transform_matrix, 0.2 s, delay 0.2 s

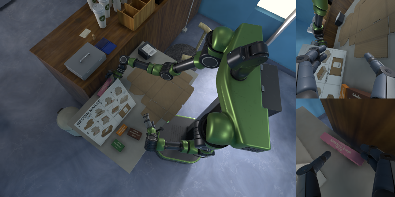R 737 -202 845, 67 28 -69, 39 -92 0, 74, tips 0 -46 145, 12 45 146, -12 45 147. L 350 63 902, 32 -89 -34, -49 15 -86, 95, tips 0 57 146, 12 -55 147, -12 -55 147. Base. Camera 338 435 2170, 4 -39 -92, -98 -19 4
right matrix: 0.633 0.392 0.668 0.737 0.269 -0.920 0.285 -0.202 0.726 -0.001 -0.688 0.845; gripper: 0.074; thumb: 0.000 -0.046 0.145; index: 0.012 0.045 0.146; middle: -0.012 0.045 0.147
left matrix: -0.808 -0.494 0.320 0.350 -0.440 0.146 -0.886 0.063 0.391 -0.857 -0.336 0.902; gripper: 0.095; thumb: 0.000 0.057 0.146; index: 0.012 -0.055 0.147; middle: -0.012 -0.055 0.147
base: 0.000 0.000 0.000

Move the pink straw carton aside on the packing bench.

right matrix: 0.581 0.431 0.690 0.755 0.275 -0.902 0.332 -0.182 0.766 -0.003 -0.643 0.825; gripper: 0.075
left gripper: 0.096
